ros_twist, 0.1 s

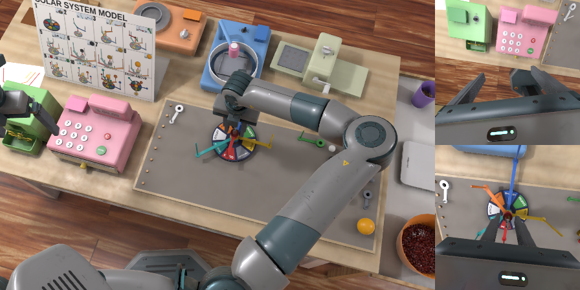R 564 -298 100, 0 0 -100, -34 -94 -1, 40. L 493 247 304, 0 0 -100, 0 -100 0, 128. Base. Camera 83 -232 1177, 37 -1 -93, -4 -100 -1

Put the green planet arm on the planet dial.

right_twist: {linear: {x: -0.003, y: -0.034, z: 0.216}, angular: {x: 0.01, y: -0.03, z: 0.27}}
right_gripper: {position: 0.040}
left_twist: {linear: {x: 0.000, y: 0.000, z: 0.000}, angular: {x: 0.00, y: 0.00, z: 0.00}}
left_gripper: {position: 0.128}
cmd_vel: {linear: {x: 0.000, y: 0.000}, angular: {z: 0.00}}
